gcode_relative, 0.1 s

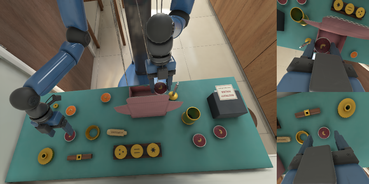R 595 -380 91, 34 0 -94, 1 -100 0, 75. L 467 63 195, 34 3 -94, 8 -100 0, 54. Base. Camera 697 3 658, -43 -5 -90, 5 100 -8

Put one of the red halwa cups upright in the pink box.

T2 G91 G1 X0.8 Y-5.5 Z-17.8 A-0.1 B0.1 C-0.9 S52.5
